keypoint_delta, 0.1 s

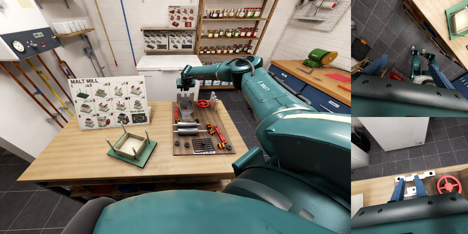R 60 412 728, -2 79 62, 100 -4 9, 26. L -372 187 2, 0 100 0, 85 0 53, 110. Base. Head -32 43. Camera 555, 0 68 73, 100 0 0

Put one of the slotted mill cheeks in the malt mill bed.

R513513516500496505501498503 L500500500 B500500500 E501500
